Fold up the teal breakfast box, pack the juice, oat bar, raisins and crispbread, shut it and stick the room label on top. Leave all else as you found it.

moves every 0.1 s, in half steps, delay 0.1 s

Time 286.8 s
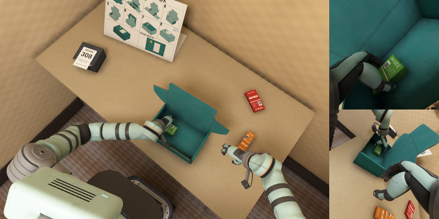C568 R558747297499600500435499576034t513516604i518562605m504563605e574669216 L497780338500600500444500417041t513489605i518435605m504435605e409741319

L496498498t500486498i499509499m500505499
Lt500495500i500503500m500502500
Lt500501500i500499500m500499500
Lt500501500i500499500m500499500
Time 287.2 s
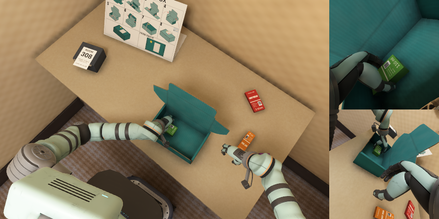C568 R558747297499600500435499576034t513516604i518562605m504563605e574669216 L497780338500600500444500417042t512489605i518435606m503435606e409741319

Lt500502500i500498500m500498500
L498496499t500502500i500498500m500497500
Lt500505500i500494500m500494500
Lt500503500
hold
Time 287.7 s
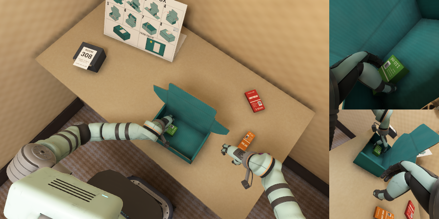C568 R558747297499600500435499576034t513516604i518562605m504563605e574669216 L497780338500600500444500417051t512494605i518430606m503430606e409741319

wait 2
L497496501t500499500
L497486501
L498442499
L496396500500502500500e516488512
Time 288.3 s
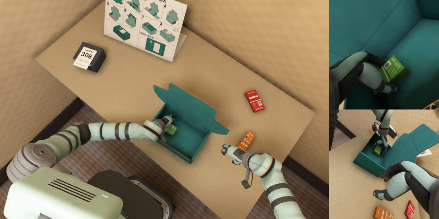C568 R558747297499600500435499576034t513516604i518562605m504563605e574669216 L497779339500600500444500417054t512494605i518428606m503428606e409741319

L487378505500510500500e511482523
L475378510502522501500e500476531
L458384517502538501500e474466548
L441392524499552502500
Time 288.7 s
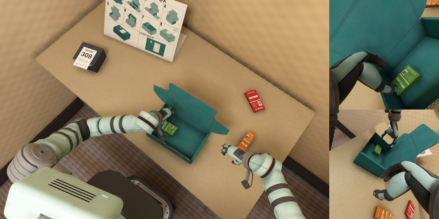C568 R558747297499600500435499576034t513516604i518562605m504563605e574669216 L495754340501600500437501422053t512494605i518428606m503427606e410738324

L430398528499562502500
L428400529499564502500
L428400529499564502500e438434548
L429400530497566501500e446434540
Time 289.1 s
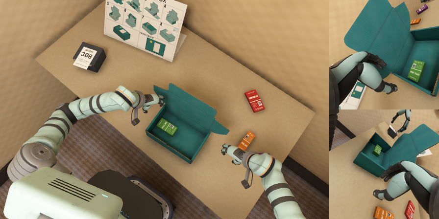C568 R558747297499600500435499576034t513516604i518562605m504563605e574669216 L481732346500600501410500456053t512494605i518428606m503427606e396726336

L429400530498566499500e455430538
L434406525500560500500e464432531
L459440515500536500500
L484478505497512501500
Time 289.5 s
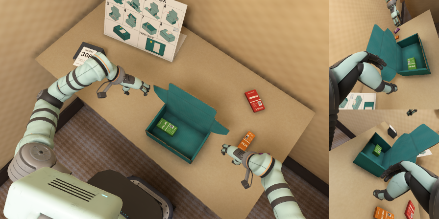C568 R558747297500600500435499576034t513516604i518562605m504563605e574669216 L466711352501600501400501503053t512494605i518428606m503427606e386711344

hold
hold
R498498499e501510498 Le498494504
R498510499e504526497 L501510498e466464514
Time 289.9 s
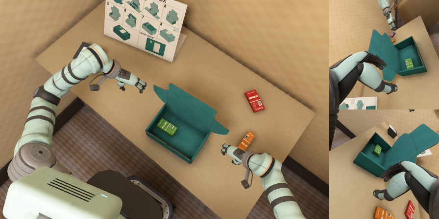C568 R558747297500600500435500576034t513516604i518562605m504563605e574669216 L464709353500600500400500508053t512494605i518428606m503427606e385709345

R498528499e505544498 L500528500500502500500e443440521
R498540499e508556497 L497540501e446446518
R500540500500502500500e509560495 L497540501e462462514
R501532498e508556493 L498532499e475474510
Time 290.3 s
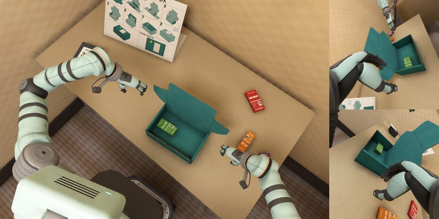C568 R558753297500600500435500576034t513516604i518562605m504563605e575678215 L465715353499600500400499509053t512494605i518428606m503427606e376699348

R499514497e504542491 L497514496e482472505
R497498496e503522495 L496498496e491472500
hold
L497496496
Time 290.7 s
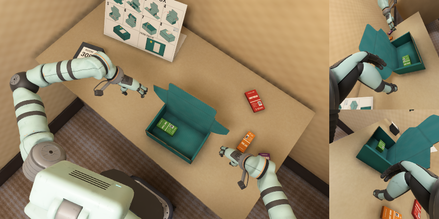C568 R558757297500600500436500577034t513516604i518562605m504563605e577686213 L465720353500600500400500509053t512494605i518428606m503427606e371693350

hold
hold
R533498528512492488500t500494500i500506500m500506500
R568496556525486477500t500488500i500512500m500512500
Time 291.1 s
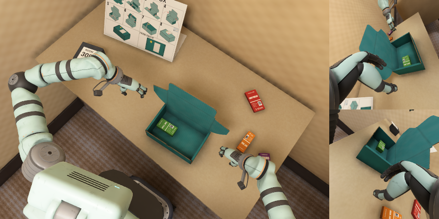C568 R558757297500600500436500577034t513516604i518562605m504563605e576686213 L464720353500600499400500509053t512494605i518428606m503427606e371693350

R580498564527486473500t500485500i500515500m500515500
R580498564527486473500
R575500564527486473500t500494500
R571508560527486473500
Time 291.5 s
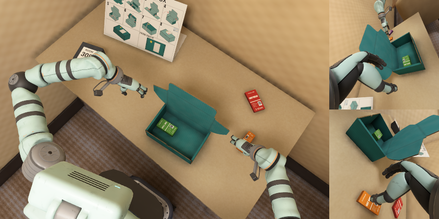C568 R575757311516597519428498569062t513502604i518577605m504577605e576691220 L464720353500600499400500509053t512494605i518428606m503427606e371693350

R553532542520490478500
R531550522512496488500
R513536509
R502510501503500495500
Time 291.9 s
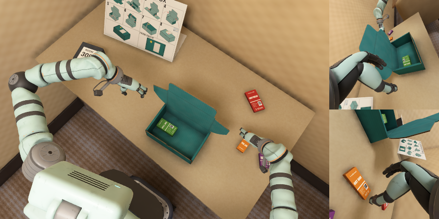C568 R587764321527590534422499563065t512500604i518578605m504579605e574701227 L464720353500600499400500509053t512494605i518428606m503427606e371693350

R498498499502500496500
hold
hold
R499524497t500505500i500496500m500497500
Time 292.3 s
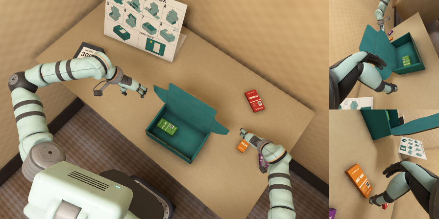C568 R588766322528589535422500563065t512500604i518578605m504579605e574702228 L464720353500600499400500509053t512494605i518428606m503427606e371693350

R497550496t500507500i500494500m500495500
R497554496t500507500i500494500m500495500
R499548497t500506500i500494500m500495500
R498534499t500506500i500494500m500495500
